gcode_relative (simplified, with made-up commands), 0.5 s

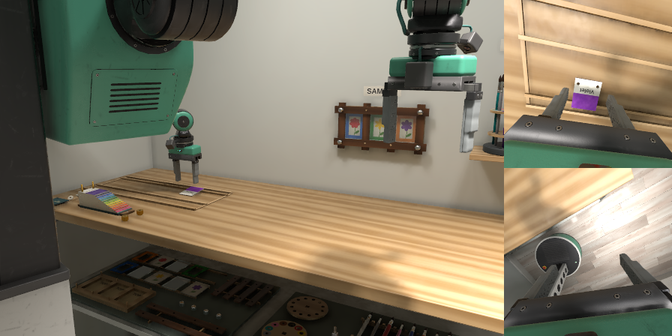R 363 -449 321, 0 0 -100, 0 -100 0, 110. L 536 496 59, 4 2 -100, -32 95 0, 67. Base. Camera -257 -757 424, 64 73 -22, 75 -66 -1

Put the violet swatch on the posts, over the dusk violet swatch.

T2 G91 G1 X-1.0 Y-1.2 Z-40.3 A1.2 B-3.5 C0.0 S67.5
